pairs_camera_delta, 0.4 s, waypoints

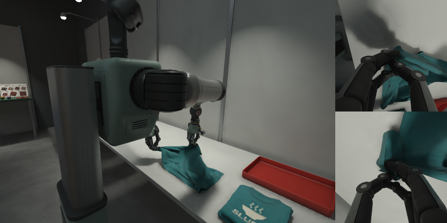R 178 217 1107, 0 94 34, -83 19 -53, 0, tips 0 -1 141, 23 -5 142, 0 13 149, -23 -10 141. L -81 218 990, 12 94 33, 74 -31 60, 0, tips 0 3 143, 23 7 141, 0 -13 150, -23 8 141. Base. Camera 533, 1 -98 -22

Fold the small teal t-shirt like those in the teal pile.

R: position x=+20 y=-39 z=-23 rotation rx=+1.5 ry=-1.7 rz=-2.9 thumb thumb_x=+0 thumb_y=+13 thumb_z=-9 index index_x=+0 index_y=-2 index_z=-1 middle middle_x=+0 middle_y=-21 middle_z=-8 ring ring_x=+0 ring_y=+0 ring_z=+0 | L: position x=+27 y=-42 z=-37 rotation rx=-2.1 ry=-0.5 rz=+2.5 grip=+1 thumb thumb_x=+0 thumb_y=-17 thumb_z=-11 index index_x=+0 index_y=+1 index_z=+0 middle middle_x=+0 middle_y=+23 middle_z=-10 ring ring_x=+0 ring_y=+1 ring_z=-1 | base forward=+0 left=+0 turn_left=+0.0
